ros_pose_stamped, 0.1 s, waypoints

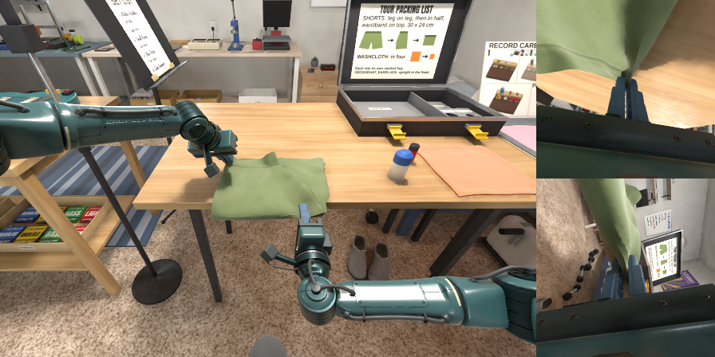R 509 -84 782, 100 0 0, 0 -1 100, 9. L 675 115 823, 56 -21 -80, 12 98 -18, 4. Base. Head 0 38. Camera 116 0 1188, 79 0 -62, 0 -100 0
right_pose: {position: {x: 0.5089, y: -0.0839, z: 0.7821}, orientation: {x: 0.503, y: 0.498, z: 0.500, w: 0.499}}
right_gripper: {position: 0.0089}
left_pose: {position: {x: 0.6748, y: 0.1151, z: 0.8234}, orientation: {x: 0.029, y: 0.949, z: -0.102, w: 0.298}}
left_gripper: {position: 0.0044}
base: {forward: 0.0000, left: 0.0000, turn_left: 0.000}
head: {pan: 0.000, tilt: 0.663}

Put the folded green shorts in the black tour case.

right_pose: {position: {x: 0.5090, y: -0.0839, z: 0.7808}, orientation: {x: 0.502, y: 0.498, z: 0.504, w: 0.495}}
right_gripper: {position: 0.0054}
left_pose: {position: {x: 0.6896, y: 0.1042, z: 0.8197}, orientation: {x: 0.058, y: 0.947, z: -0.115, w: 0.294}}
left_gripper: {position: 0.0015}
base: {forward: -0.0003, left: 0.0002, turn_left: 0.000}
head: {pan: 0.018, tilt: 0.655}
